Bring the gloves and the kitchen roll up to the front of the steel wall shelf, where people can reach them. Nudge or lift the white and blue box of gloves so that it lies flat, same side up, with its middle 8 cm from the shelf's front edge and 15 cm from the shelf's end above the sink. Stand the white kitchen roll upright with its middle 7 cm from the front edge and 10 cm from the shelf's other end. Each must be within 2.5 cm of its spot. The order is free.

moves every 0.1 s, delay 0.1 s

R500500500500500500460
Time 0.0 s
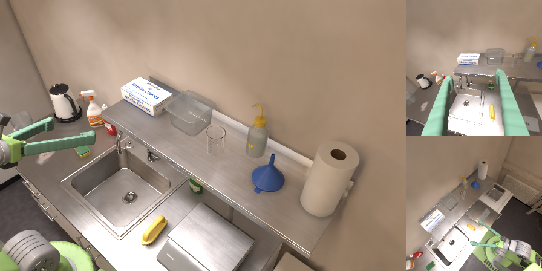C543 R399657425538545581591498459140e318665289

R502501506499499500460e515493496
R505503517498498501460e531482496
R510504527496498502500
R511506534495497502500
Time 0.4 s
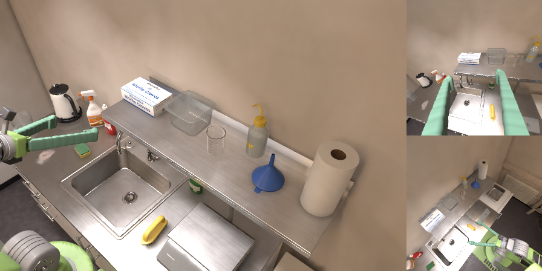C543 R400658430535548580592498461140e324661288

R511507540495496502460
R512507544495496502460
R515507546495496502460
R515507546495496502460
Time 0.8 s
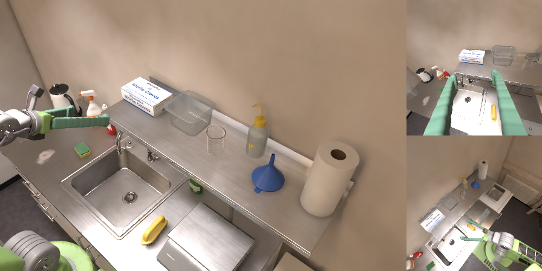C543 R407661451528558576594498467105e339640306

R513507546495496502465
R513507546495497502500
R515507546494497502500
R514507546494496502500
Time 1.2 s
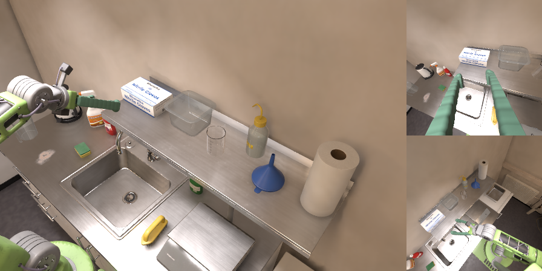C543 R412664469523566572596498471073e349630322

R513507547495496502500
R514507546495497501500
R515508546495497501500
R514509546495497502500
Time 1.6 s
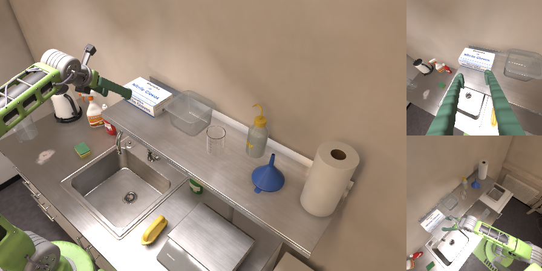C543 R418667490517574565597498477070e362623347

R514510546494497503500
R515512545493497503500
R516516544496497501500
R516519543
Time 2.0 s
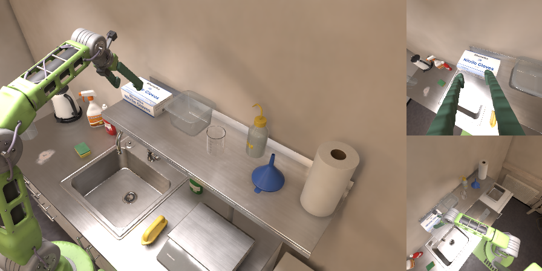C543 R425673510511582556598500482070e375624374

R515519538501500500500
R515519534
R513520531
R510517524
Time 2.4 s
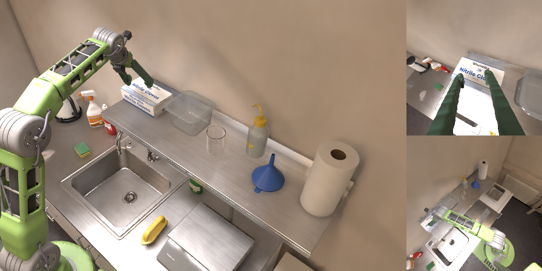C543 R432683528510583556598500482070e385631396

R508513517502500499500
R507510513
R504507508
R501502503
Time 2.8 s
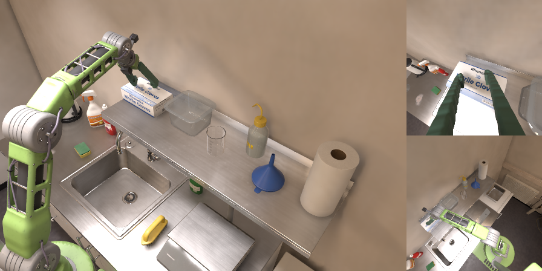C543 R435688534510582557598500482070e387634400

hold
hold
hold
R500502500
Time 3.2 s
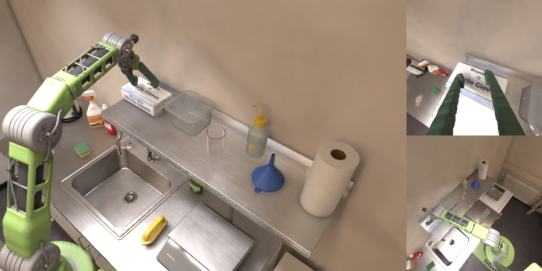C543 R435688535510582557598500482070e387634401

R500503499
R500505500
R500506500
R500506500
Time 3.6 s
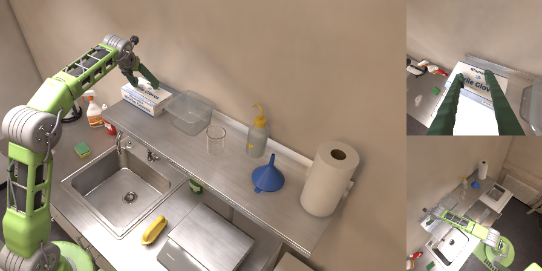C543 R435690535510582557598500482070e387634400

R500505500
R500505500
R500506500
R500506500
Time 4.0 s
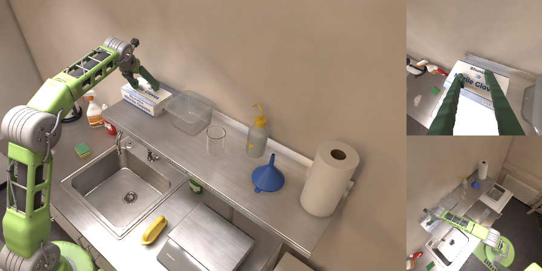C543 R435692535510581557598500482070e387634400

R500506500
R500508500
R500500500
hold
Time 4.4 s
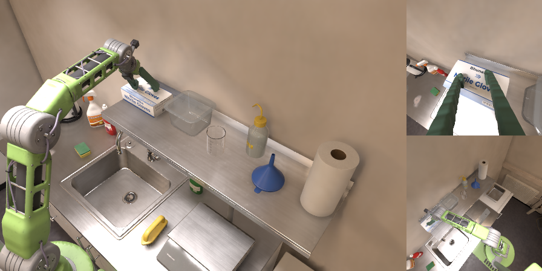C543 R435692534510581558598500482070e386633399

R500500501500500500500
hold
R500501500
hold
R500502500
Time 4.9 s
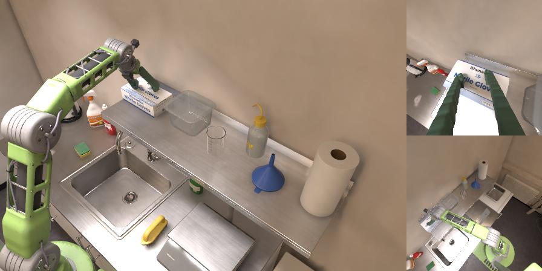C543 R435692534510581557598500482070e386634400

R500504500
R500506499
R499506495
R497506490
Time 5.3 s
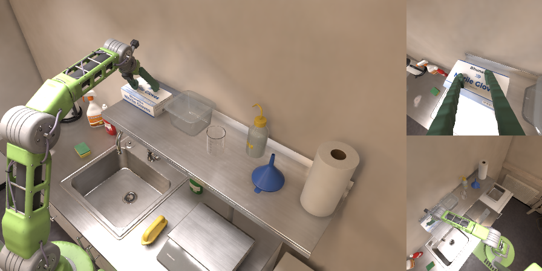C543 R435692534511581558598500482070e386633398

R495506484
R494506481
R493506477
R492506474
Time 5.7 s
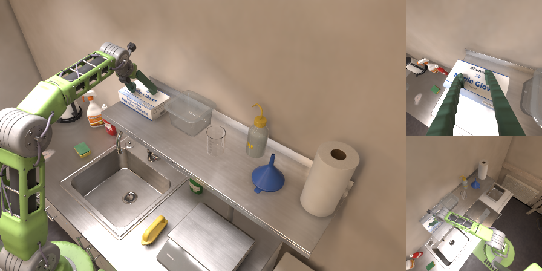C543 R432692526511581558598500482070e383629391

R491506472
R491506473
R492506474
R493506476
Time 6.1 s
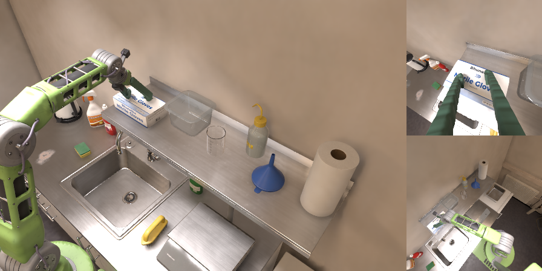C543 R429692515511580559598500482070e378625380

R493506479
R494506484
R496506489
R498506493
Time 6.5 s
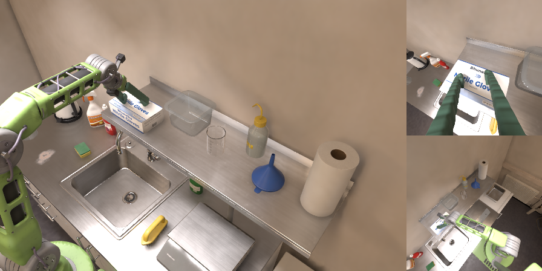C543 R427692509511580558598500482070e376624374

R499506496
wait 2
R499504498
R499498498e501492501
R499489498e501483501
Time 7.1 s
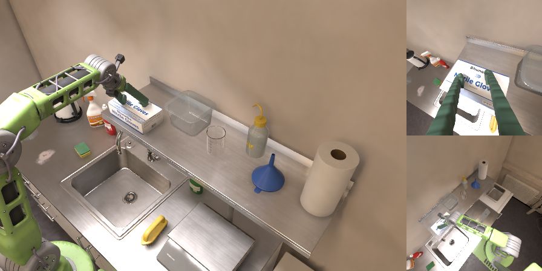C543 R426692507510581558598500482070e375623373

R500478500e500479501
R500475500e500480501
R500478500e500480501
R500481500e500480501
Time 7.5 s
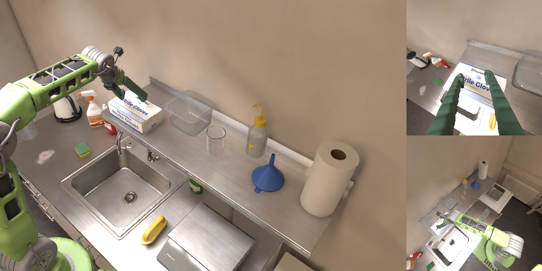C543 R426684507510581557598500482070e375616373

R500485500e500480501
R500493500e500487501
hold
hold
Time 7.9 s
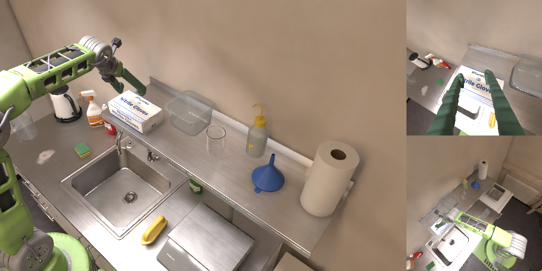C543 R426678507510581557598500482070e375608373

hold
hold
R502488499
R505477497500501500500
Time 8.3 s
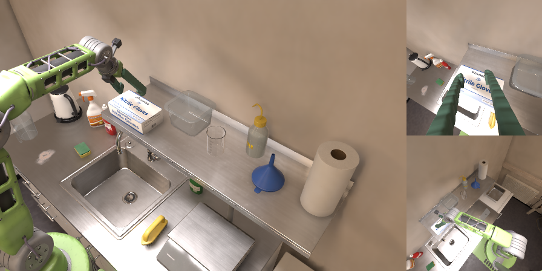C543 R426678507510581557598500482070e375608373

R512472490500503500500
R520472484500504500540
R529476478501506500540
R536480473502508499540
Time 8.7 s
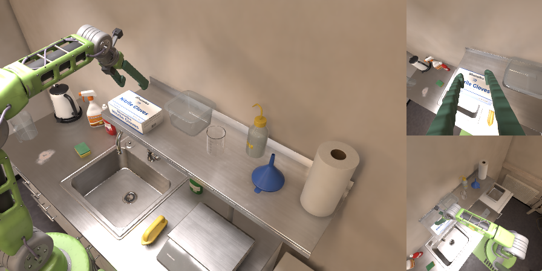C543 R431667503512581557598500479070e375608372

R538484470502509499540
R539487469501509499540
R540489470501510499540
R540490470501510499540
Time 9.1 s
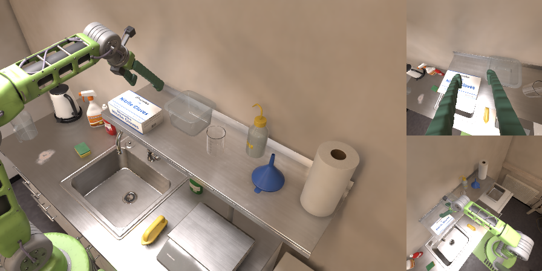C543 R448659490520579558594501467090e374607367

R540490469500510499540
R540489468500510498532
R541490469501510498500
R540490469501510498500
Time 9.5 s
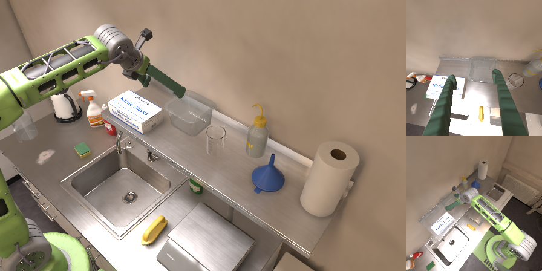C543 R468654475530578555588501452130e375607364

R540491469501510498500
R540492469500510498500
R541493469500510498500
R541494469501510498500
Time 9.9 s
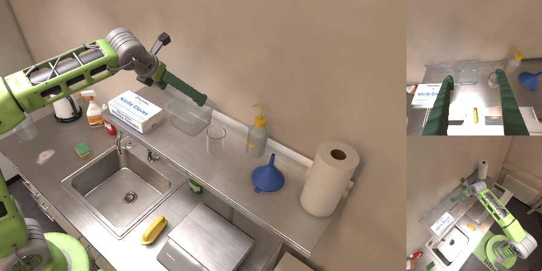C543 R484650462537576553581501442140e377607364

R541494469501510498500
R540495469501510498500
R540496469500509498500
R541496468500509498500
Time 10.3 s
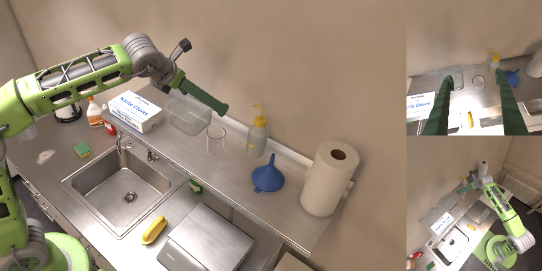C543 R502647448546575548572501431140e382608365

R541497468501509498500
R541498468501509498500
R541499468500508498500
R541499469500508497500
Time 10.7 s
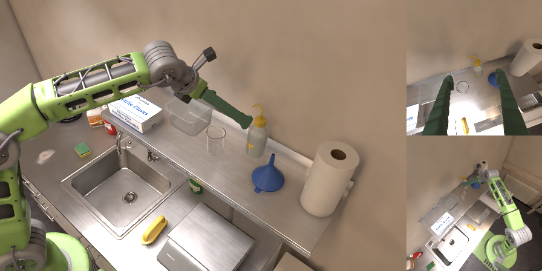C543 R523646432553573542562501421140e393610366

R541500469501508497500
R540500468501508498500
R540501467500508498500
R541502468500508497500
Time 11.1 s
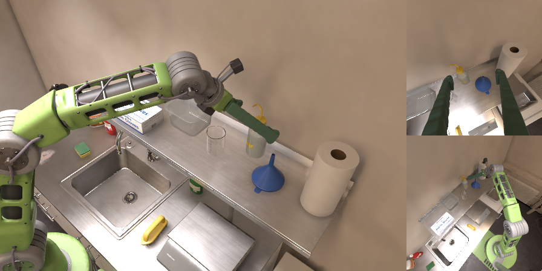C543 R541646418559572537552501415140e404613365

R541502469501507497500
R540501469501507497500
R540501469500506498500
R537501471500506498500
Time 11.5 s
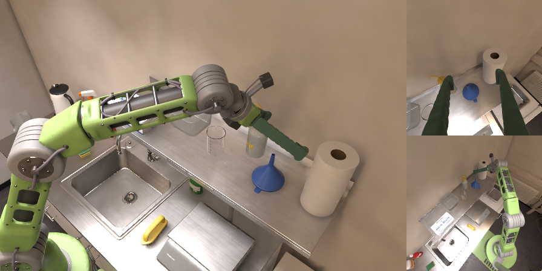C543 R557646406564570532545501411140e414618364

R532502475501505497500
R527501479501504497500
R521500483500503498500
R517500488500503499500
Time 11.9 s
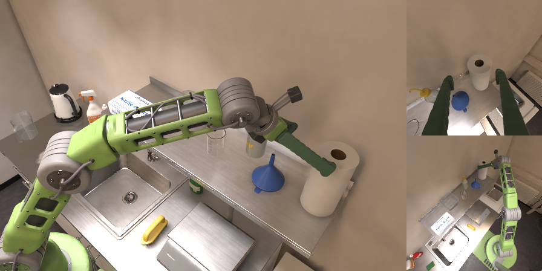C543 R573647393567568528538501407140e429627362

R509500494500502499500
hold
R499499500
hold
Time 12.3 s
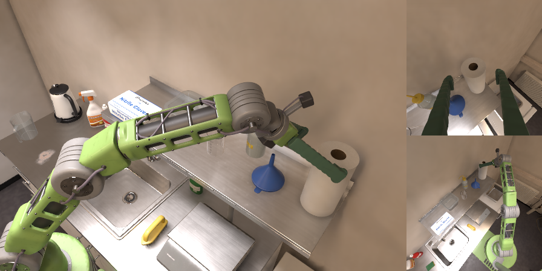C543 R576647391568568527536500407140e431628362

hold
R500500500
R503504501
R510513504
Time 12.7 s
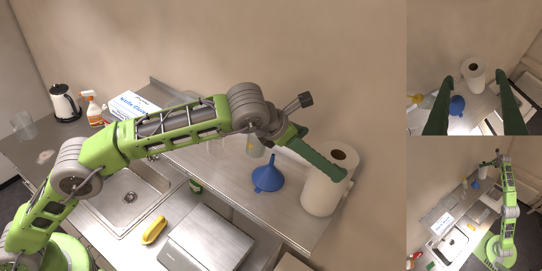C543 R576647391569568527536500407140e431629362

R518524508
R523530509
R524531509
R523530509
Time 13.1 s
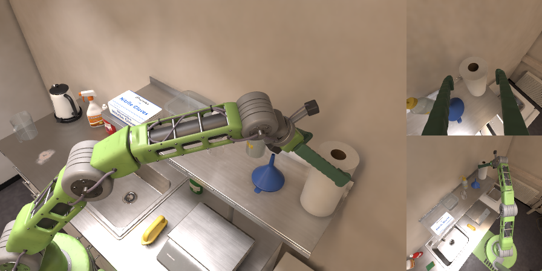C543 R584658394568568527536500407140e438635364

R521526508
R517522506
R513515504500500499460
R508510503500500499460
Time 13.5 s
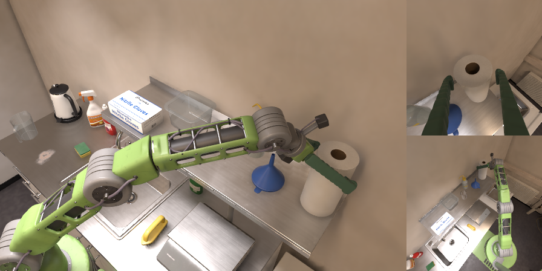C543 R592669397568568526536500407140e444641365

R505505502500500499460
hold
hold
R500500500500500500460
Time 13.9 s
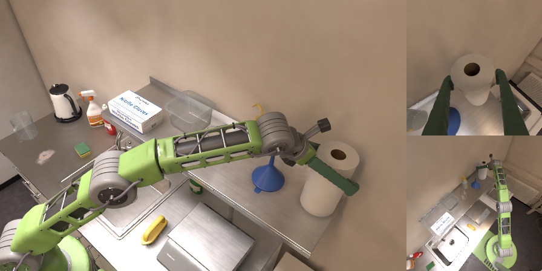C543 R595671398569567526536500407133e446643366

R500500501500500500462
hold
hold
hold
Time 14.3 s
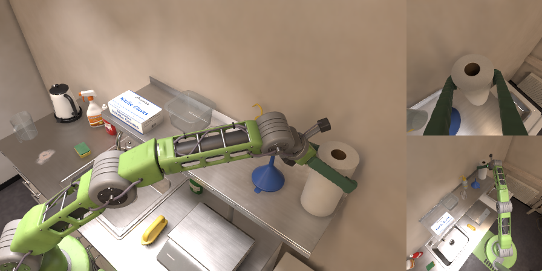C543 R595671398569567526536500407118e446643366

hold
hold
R498494498
R495488496
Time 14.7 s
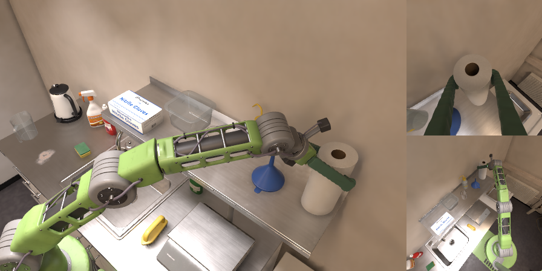C543 R595671398569567527536500407104e446643366

R488484493
R481485489500501500500
R473489484500502500500
R468496481500502501500
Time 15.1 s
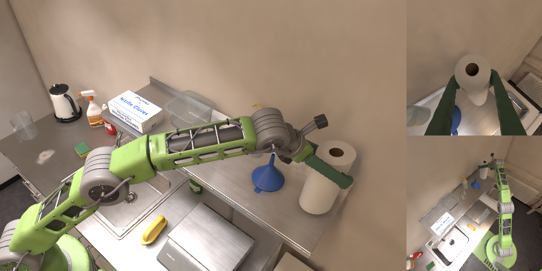C543 R590666395569567526536500407099e440637364

R466499481500502501500
R469500482
R474503485499501501500
R481505488499502502500
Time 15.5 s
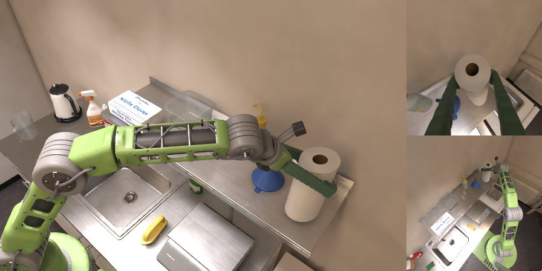C543 R576665387570567525533500406098e422622360

R488508493
R494509497
R498505499
hold
